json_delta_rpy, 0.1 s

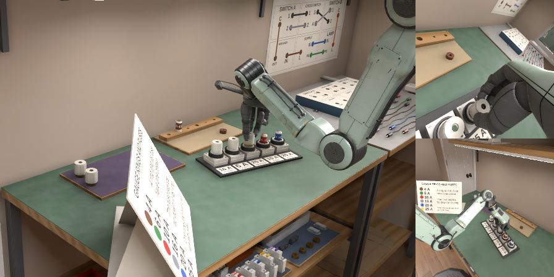R 533 -192 89, 1 0 -100, 9 -100 0, 25, tips 19 32 148, 31 76 150, 8 76 150, -13 52 68. Base. Camera -130 1282 723, 45 -81 -38, -86 -51 8

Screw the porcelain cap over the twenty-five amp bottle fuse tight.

{"arm": {"rotation": {"roll": 0.0, "pitch": 0.1, "yaw": -1.1}, "grip": 0.09}}
